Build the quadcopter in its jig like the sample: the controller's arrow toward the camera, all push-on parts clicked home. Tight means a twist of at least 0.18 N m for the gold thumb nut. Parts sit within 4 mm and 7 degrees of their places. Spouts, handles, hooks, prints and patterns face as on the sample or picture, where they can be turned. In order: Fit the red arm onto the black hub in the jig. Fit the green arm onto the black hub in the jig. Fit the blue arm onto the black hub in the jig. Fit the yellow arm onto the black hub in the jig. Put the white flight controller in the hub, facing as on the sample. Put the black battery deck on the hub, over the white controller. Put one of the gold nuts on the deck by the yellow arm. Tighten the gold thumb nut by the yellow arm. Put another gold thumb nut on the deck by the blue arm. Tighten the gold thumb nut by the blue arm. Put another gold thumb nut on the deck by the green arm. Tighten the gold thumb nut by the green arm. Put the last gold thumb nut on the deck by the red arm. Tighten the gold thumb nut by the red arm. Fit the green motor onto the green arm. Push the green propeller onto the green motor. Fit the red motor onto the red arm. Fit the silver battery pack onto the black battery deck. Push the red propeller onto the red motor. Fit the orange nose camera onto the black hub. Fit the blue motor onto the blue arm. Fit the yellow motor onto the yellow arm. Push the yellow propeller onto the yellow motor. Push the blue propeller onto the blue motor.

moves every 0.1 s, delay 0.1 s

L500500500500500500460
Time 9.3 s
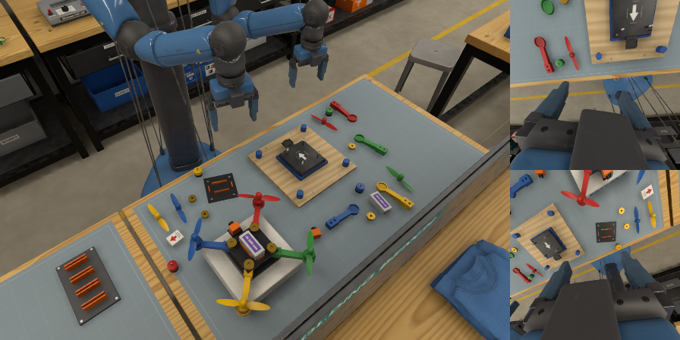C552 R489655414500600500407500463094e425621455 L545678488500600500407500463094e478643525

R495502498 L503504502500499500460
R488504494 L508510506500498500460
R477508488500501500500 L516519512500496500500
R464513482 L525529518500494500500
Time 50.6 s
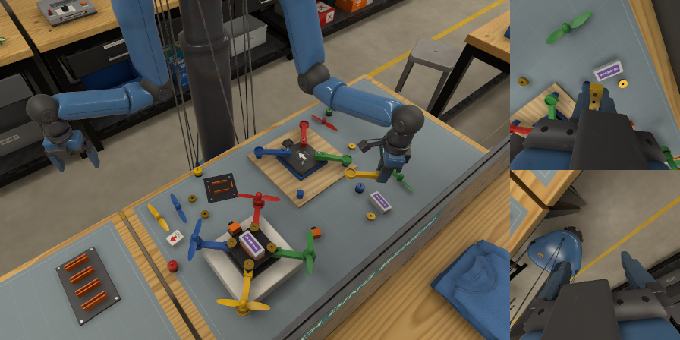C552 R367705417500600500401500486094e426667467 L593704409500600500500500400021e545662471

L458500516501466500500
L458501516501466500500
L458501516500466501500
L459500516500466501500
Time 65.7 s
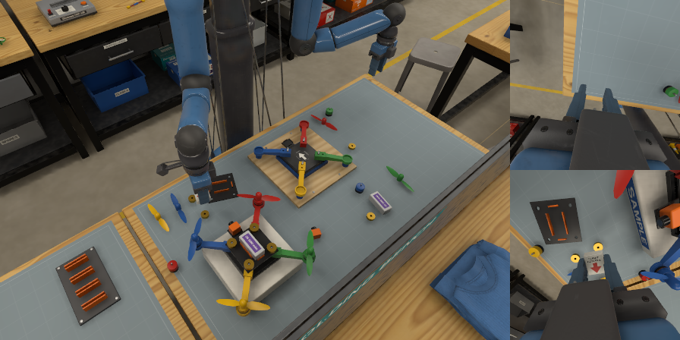C552 R467706393500600499532499405033e457667468 L622705539500600500422500438033e545667532

R543501529501520499500
R544501527500520500500
R545501525500520500500
R546500524500520499500
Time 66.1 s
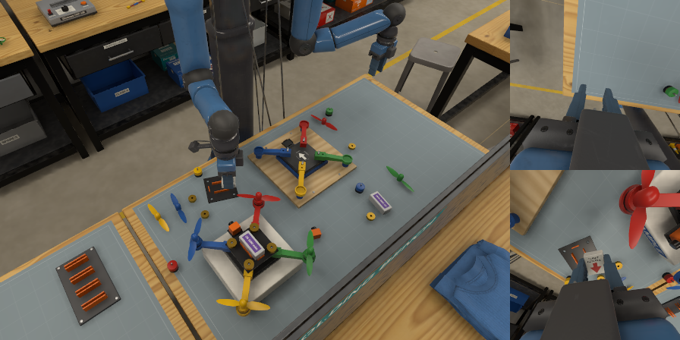C552 R488706407499600499498499400033e457668478 L622705539500600500422500438033e545667532

R546500524501520499500
R546500524501520499500
R546501524500520499500
R545501525500520499500
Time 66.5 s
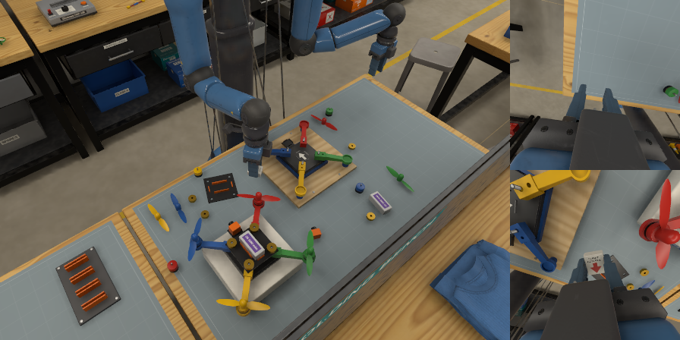C552 R508706418499600499468499405033e459667478 L622705539500600500422500438033e545667532

R545500526501520499500
R544500527501520499500
R543501528500520500500
R542502529500520500500
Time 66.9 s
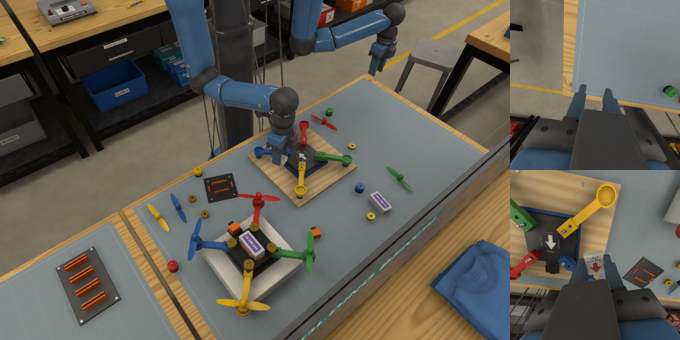C552 R527707430499600499441499419033e464667475 L622705539500600500422500438033e545667532

R540506528501519499500
R536513526501517499500
R528518519500513499500
R515519510500507499500
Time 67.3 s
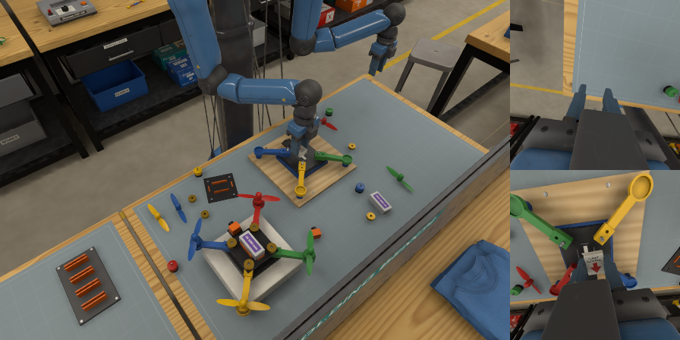C552 R542712441499600499423499437033e471666475 L622705539500600500422500438033e545667532

R506514504
hold
R500501500
hold
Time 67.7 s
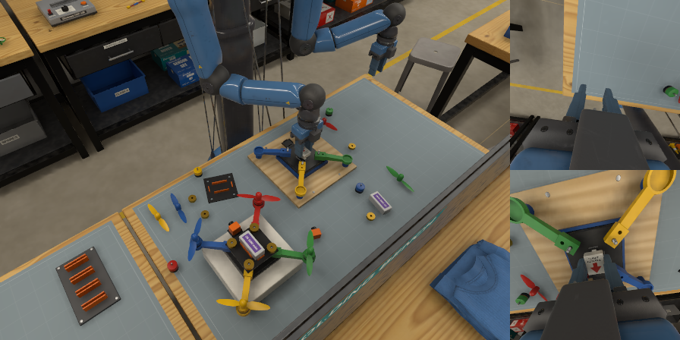C552 R543715442500600500421500438033e471666475 L622705539500600500422500438033e545667532

hold
R500501500
R500504500500501500500
R499505500
R499504500
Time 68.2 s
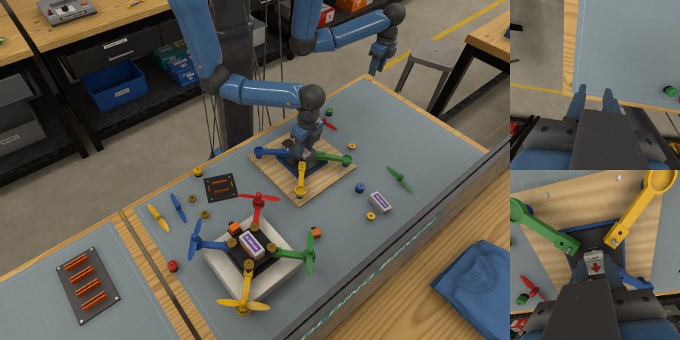C552 R543717442500600500421500439033e471666475 L622705539500600500422500438033e545667532

R500504500
R500504500
R500504500
R500500500
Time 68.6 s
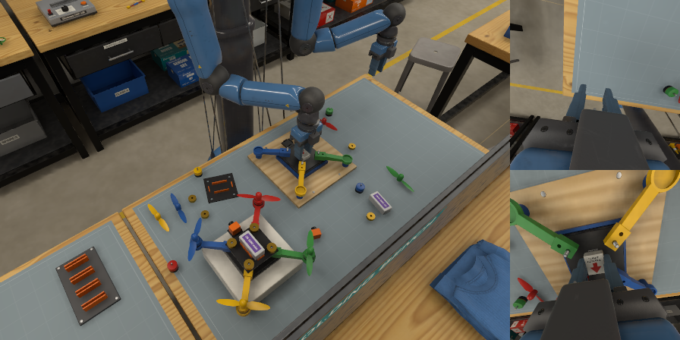C552 R543718442500600500421500439033e470666475 L622705539500600500422500438033e545667532

hold
hold
hold
hold
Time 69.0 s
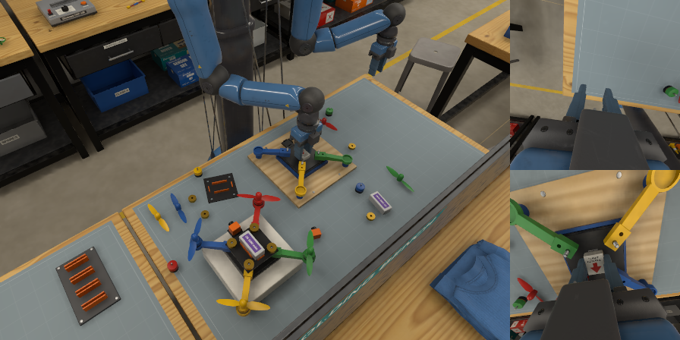C552 R543718442500600500421500439033e470666475 L622705539500600500422500438033e545667532

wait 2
R500503500
R500507500
R500511500
R500514500
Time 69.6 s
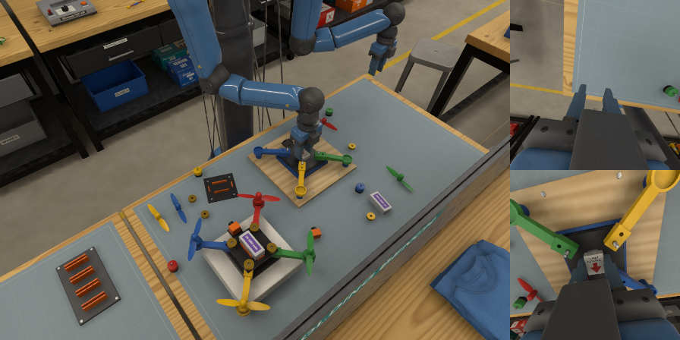C552 R543718442500600499421500439033e471666475 L621705540500600500422500438033e545667532

hold
hold
R500507500
R500502500
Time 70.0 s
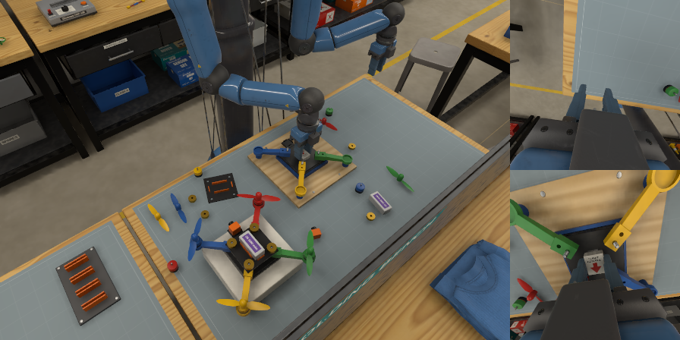C552 R543719442500600499421500439033e471666475 L621705540500600500422500438033e545667532

R500500500
hold
hold
hold
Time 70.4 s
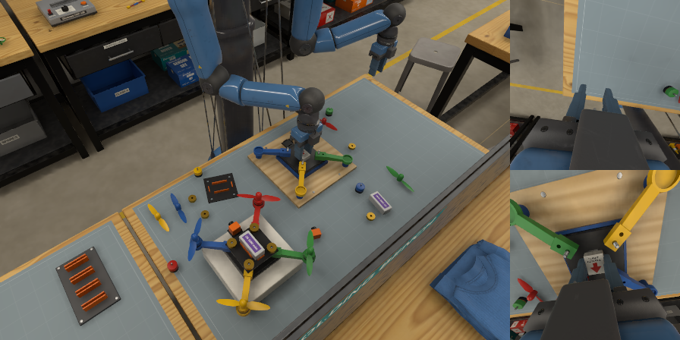C552 R543719442500600500421500439033e470666475 L622705539500600500422500438033e545668532

R500500500500500500525
hold
hold
hold
hold
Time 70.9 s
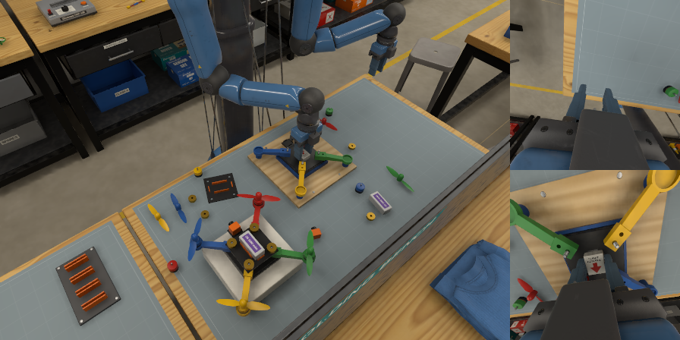C552 R543719442500600500421500439050e470666475 L622705539500600500422500438033e545667532

hold
R500499500
R500492500
R497484498500498500500
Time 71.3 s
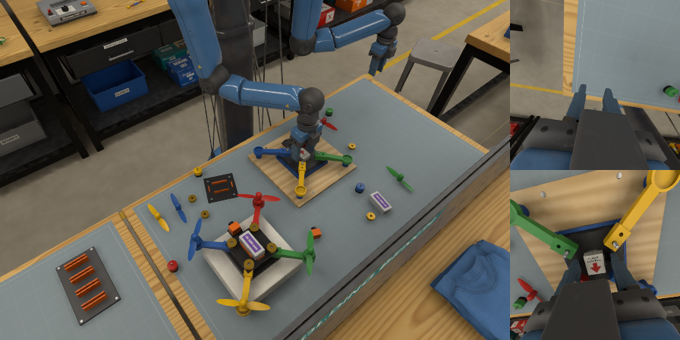C552 R543717442500600500421500439058e470666475 L622705539500600500422500438033e545667532

R486480488500492501500
R474482477500485501500
R465490471501481500500
R459497472500479500500
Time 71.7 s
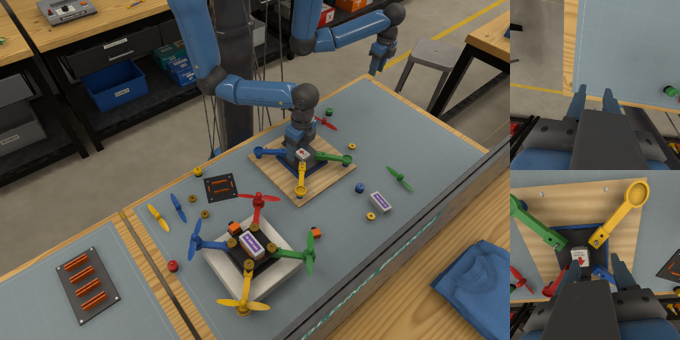C552 R533710433500600500435500424058e467667475 L622705539500600500422500438033e545667532

R455500477500477500500
R452500483500477500500
R450500489499477501500
R450500493499477501500
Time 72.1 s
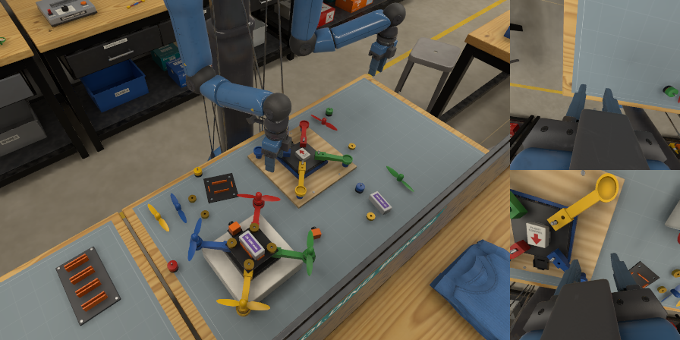C552 R513710425500600500465500406058e457668480 L622705539500600500422500438033e545667532

R449501493500477501500
R449501492500477501500
R450501489499477501500
R452502486499477500500
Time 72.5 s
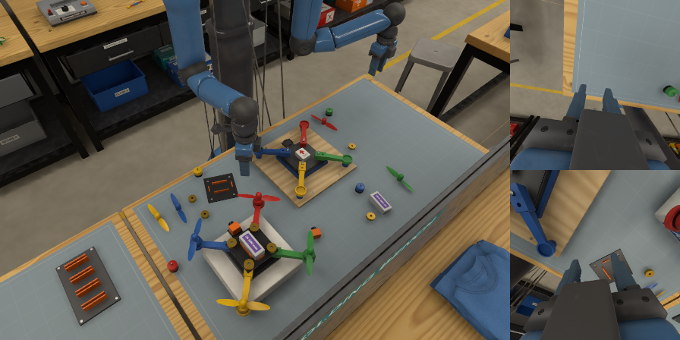C552 R490710421500600500500500400058e451667488 L622705539500600500422500438033e545667532

R456509486500479500500
R463516487500482501500
R477519491499489501500
R490518496499496501500
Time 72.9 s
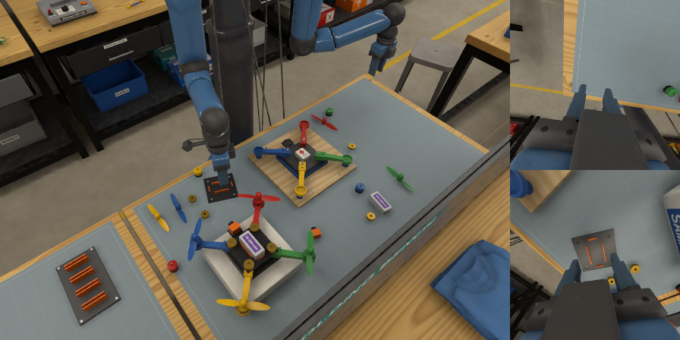C552 R475716415501600500525500403058e453667491 L622705539500600500422500438033e545667532

R497511499500499501500
hold
hold
R500505500
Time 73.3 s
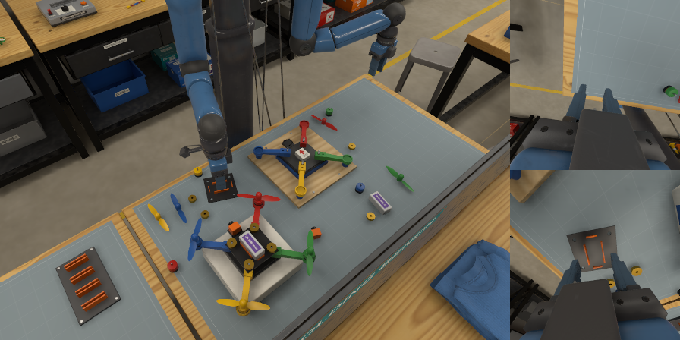C552 R474719415500600500526500403058e453667491 L622705539500600500422500438033e545667532

R500510500
R501515500
R501519501
R500517500
